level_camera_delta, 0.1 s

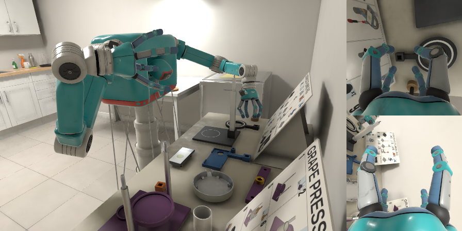R -30 51 554, 92 7 39, 39 -36 -85, 126, tips 0 -73 123, 72 0 123, 0 72 123, -72 0 123. L 352 371 971, 0 94 -33, -100 -3 -8, 57, tips 0 35 123, 35 0 123, 0 -35 123, -35 0 123. Base. Camera 441, -2 34 94, 100 6 0

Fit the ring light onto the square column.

R500500500 L506506500518494502501t500500500i500500500m500500500r500500500
